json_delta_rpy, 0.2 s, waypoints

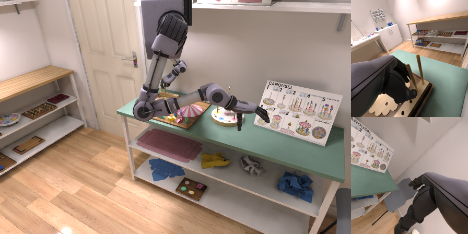R 380 -302 306, 36 -12 -92, 93 13 35, 96, tips 15 -12 123, 26 105 124, 5 106 125, -16 106 122, -40 102 103. L -74 598 93, -19 29 -94, 86 51 -2, 26, tips 15 -26 124, 22 -67 125, 5 -67 125, -11 -40 66, -27 -37 60. Base. Camera 90 -1182 885, -4 85 -52, 100 3 -4

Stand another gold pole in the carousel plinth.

{"right": {"position": {"x": 0.0, "y": 0.2, "z": 0.0}, "thumb": {"thumb_x": -0.1, "thumb_y": 0.1, "thumb_z": 0.0}, "index": {"index_x": 0.0, "index_y": -0.1, "index_z": 0.0}, "middle": {"middle_x": 0.0, "middle_y": -0.1, "middle_z": 0.0}, "ring": {"ring_x": 0.0, "ring_y": -0.1, "ring_z": 0.0}}, "left": {"position": {"x": -4.0, "y": 8.0, "z": -24.1}, "rotation": {"roll": -0.1, "pitch": -0.5, "yaw": 0.1}, "grip": 0.23, "thumb": {"thumb_x": 0.0, "thumb_y": -3.0, "thumb_z": 0.0}, "index": {"index_x": -0.5, "index_y": 3.5, "index_z": 0.0}, "middle": {"middle_x": 0.0, "middle_y": 3.5, "middle_z": 0.0}, "ring": {"ring_x": -0.1, "ring_y": 0.0, "ring_z": 0.1}, "little": {"little_x": 0.1, "little_y": 0.2, "little_z": -1.1}}, "base": {"forward": 0.1, "left": 0.0, "turn_left": 0.0}}
